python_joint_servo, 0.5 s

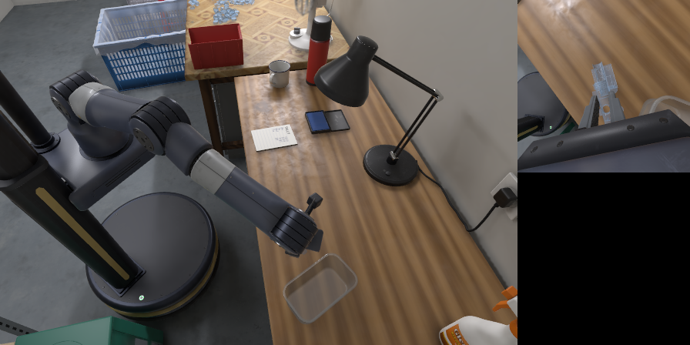R joints 89 82 18 23 88 68, 153 -652 807, 39 14 -91, 35 -94 1, 20. Torso joints 470. Camera -181 -812 1520, 49 40 -77, 60 -80 -3
arm.servo_j([1.561, 1.440, 0.314, 0.401, 1.537, 1.180])
arm.gripper.move(0.020)
torso.move(0.470)

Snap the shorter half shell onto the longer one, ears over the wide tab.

arm.servo_j([1.490, 1.402, 0.456, 0.416, 1.415, 1.202])
arm.gripper.move(0.000)
